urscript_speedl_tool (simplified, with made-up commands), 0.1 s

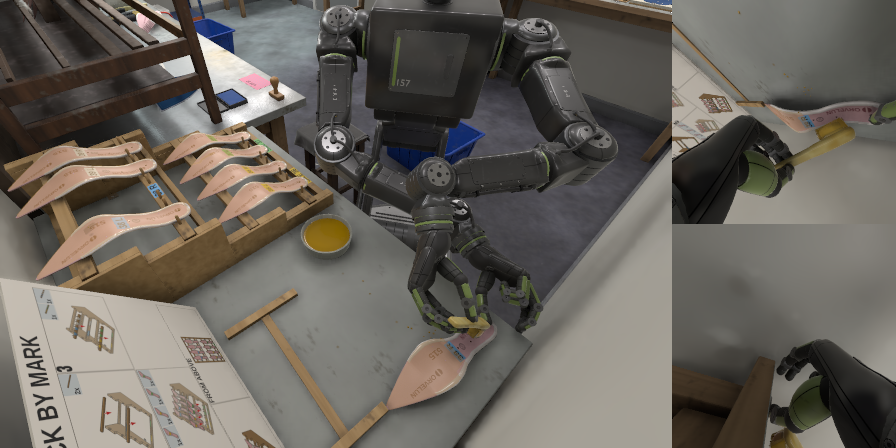R 301 571 269, -20 33 -92, 96 -13 -26, 40, tips 14 19 124, 24 74 125, 6 74 125, -10 40 66, -22 39 59. L 194 473 229, 56 18 -81, 69 -65 33, 3, tips 15 -41 122, 20 -58 126, 4 -61 126, -12 -60 120, -27 -64 109. Base. Camera 1387, -1 75 67, 100 1 0

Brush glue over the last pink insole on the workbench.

right: speedl(in_tool([0.000, 0.000, 0.000, 0.00, 0.00, 0.00]), a=5)
right: rq_move(143)
right: set_thumb([0.000, 0.000, 0.000])
right: set_index([0.000, 0.000, 0.000])
right: set_middle([0.000, 0.000, 0.000])
right: set_ring([0.000, 0.000, 0.000])
right: set_little([0.000, 0.000, 0.000])
left: speedl(in_tool([0.000, 0.000, 0.000, 0.00, 0.00, 0.00]), a=5)
left: rq_move(255)
left: set_thumb([0.000, 0.000, 0.000])
left: set_index([0.000, 0.000, 0.000])
left: set_middle([0.000, 0.000, 0.000])
left: set_ring([0.000, 0.000, 0.000])
left: set_little([0.000, 0.000, 0.000])
set_base([0.000, 0.000, 0.00])
